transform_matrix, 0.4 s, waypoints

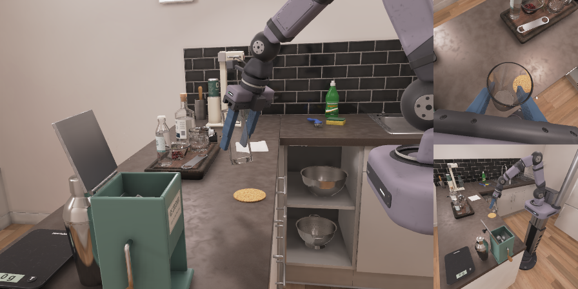R 467 -212 191, 32 -19 -93, -66 -75 -8, 61. Camera 331 728 445, 19 -95 -26, -98 -18 -4
matrix: 0.677 -0.662 0.322 0.467 -0.638 -0.746 -0.192 -0.212 0.367 -0.076 -0.927 0.191; gripper: 0.061

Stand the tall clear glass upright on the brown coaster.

matrix: 0.696 -0.509 0.507 0.459 -0.402 -0.861 -0.312 -0.291 0.595 0.013 -0.803 0.118; gripper: 0.045
